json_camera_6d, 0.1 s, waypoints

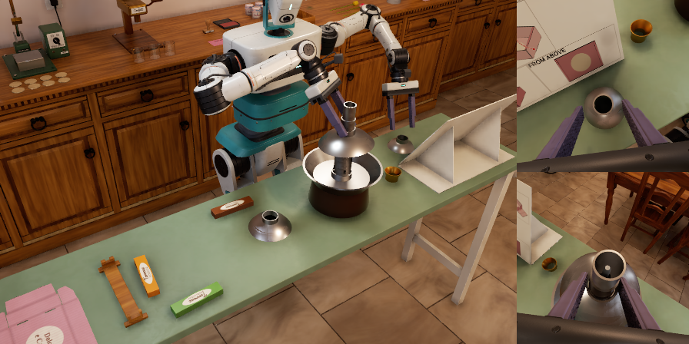R 265 -132 1431, 52 82 21, -51 50 -70, 56. L 552 -178 1832, 10 98 15, -98 12 -17, 70. Base. Camera 1017, 0 -81 -59
{"right": {"position": [0.265, -0.132, 1.431], "rotation": [0.681, -0.254, -0.686, -0.512, 0.505, -0.695], "gripper": 0.056}, "left": {"position": [0.552, -0.178, 1.832], "rotation": [0.189, 0.127, -0.974, -0.977, 0.124, -0.174], "gripper": 0.070}, "base": [0.000, 0.000, 0.000]}

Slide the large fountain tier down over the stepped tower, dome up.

{"right": {"position": [0.269, -0.125, 1.432], "rotation": [0.708, -0.211, -0.674, -0.512, 0.505, -0.695], "gripper": 0.046}, "left": {"position": [0.552, -0.178, 1.831], "rotation": [0.182, 0.134, -0.974, -0.979, 0.114, -0.167], "gripper": 0.070}, "base": [0.000, 0.000, 0.000]}
